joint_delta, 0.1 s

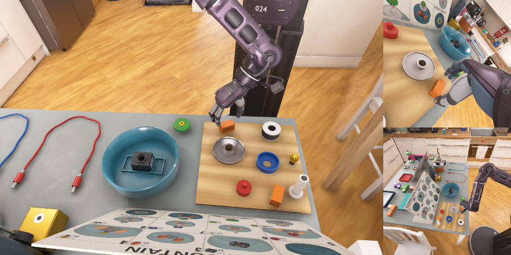R joints 111 6 -133 111 77 -78 154, 458 -51 920, 0 0 -100, 63 -78 0, 53, tips 13 6 105, 20 72 105, 5 72 105, -9 34 55, -18 33 50. Torso joints 675. Base. Camera 922 28 1433, -60 -25 -76, -32 95 -6

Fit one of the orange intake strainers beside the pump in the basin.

R492498497494494502501501t500499500i500500500m500500500r500500500l500500500 B500500500
